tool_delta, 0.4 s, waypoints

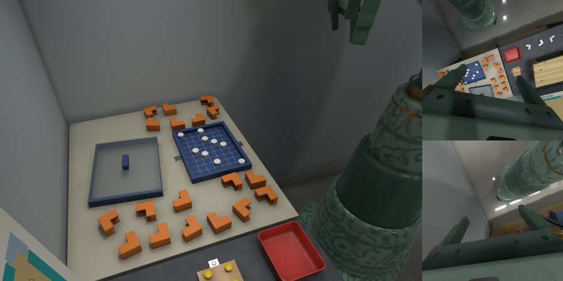R 435 352 987, 27 96 1, 15 -3 -99, 110. L 247 172 524, 1 100 2, -23 2 -97, 110. Base. Camera 1410, 0 64 77, 100 0 0

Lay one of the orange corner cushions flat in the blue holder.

R499499500500500500500 L499500500500500500500 B523495451
